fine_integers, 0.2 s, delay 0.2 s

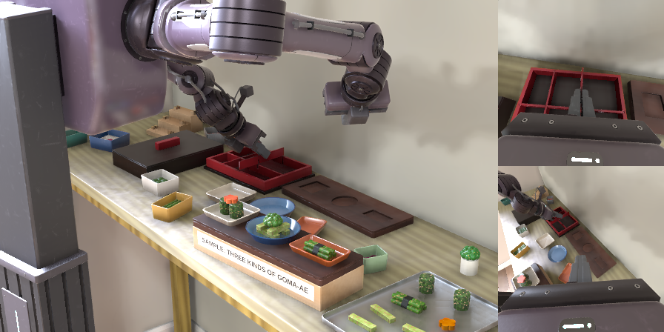R 376 -348 265, 53 55 -64, 72 -70 0, 0. L 565 26 57, 70 -10 -71, -15 -99 -1, 2. Base. Camera -832 -1171 733, 70 62 -36, 66 -75 -3
37559,-34764,26477,-23795,-10120,-11109,0,56473,2645,5659,28447,-2167,11837,213,0,0,0

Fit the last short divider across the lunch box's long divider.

37566,-34775,26474,-23812,-10131,-11093,20,56522,2633,5125,28364,-2249,11892,13,1,4,-3
